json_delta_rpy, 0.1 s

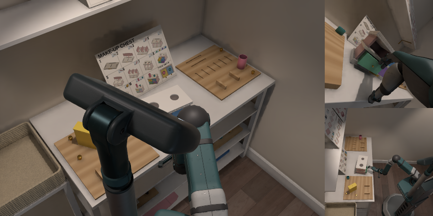R 538 362 821, 49 34 -81, 65 48 59, 87, tips 3 -8 122, 22 96 120, 4 93 125. Base. Camera -277 -28 1980, 61 32 -73, 47 -88 0

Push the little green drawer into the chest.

{"arm": {"grip": 0.76, "thumb": {"thumb_x": 2.8, "thumb_y": 0.5, "thumb_z": 0.6}, "index": {"index_x": -1.2, "index_y": -1.2, "index_z": 0.0}}}
